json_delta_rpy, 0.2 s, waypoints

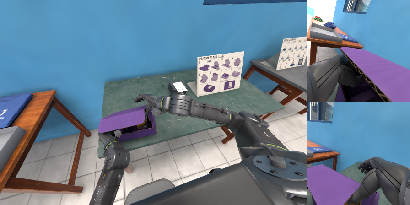R 437 -43 1003, 15 59 -80, 93 18 31, 72, tips 10 -5 104, 18 80 105, 3 80 105, -11 81 102, -24 81 89. L 446 116 896, 85 -28 -44, -31 -95 0, 0, tips 16 -35 104, 17 -48 107, 4 -42 104, -10 -40 101, -23 -40 92. Base. Camera 128 -23 1374, 65 -18 -74, -27 -96 0

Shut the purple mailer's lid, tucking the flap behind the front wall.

{"right": {"position": {"x": -3.9, "y": 42.8, "z": -1.7}, "rotation": {"roll": -6.6, "pitch": 5.2, "yaw": 9.2}, "grip": 0.83, "thumb": {"thumb_x": 6.0, "thumb_y": 6.0, "thumb_z": 1.0}, "index": {"index_x": -0.1, "index_y": 0.2, "index_z": -0.6}, "middle": {"middle_x": 0.4, "middle_y": -0.1, "middle_z": -0.1}, "ring": {"ring_x": 0.0, "ring_y": 0.1, "ring_z": 0.0}, "little": {"little_x": 0.1, "little_y": 0.5, "little_z": -0.2}}, "left": {"position": {"x": -0.3, "y": -1.7, "z": -1.1}, "rotation": {"roll": 0.0, "pitch": 0.0, "yaw": -0.4}, "thumb": {"thumb_x": -5.3, "thumb_y": -13.6, "thumb_z": -5.9}, "index": {"index_x": -1.3, "index_y": 19.8, "index_z": -8.9}, "middle": {"middle_x": 0.0, "middle_y": 2.7, "middle_z": -2.1}, "ring": {"ring_x": 0.0, "ring_y": 0.1, "ring_z": 0.0}, "little": {"little_x": 0.1, "little_y": 0.0, "little_z": 0.0}}, "base": {"forward": 0.1, "left": 0.0, "turn_left": 0.0}}
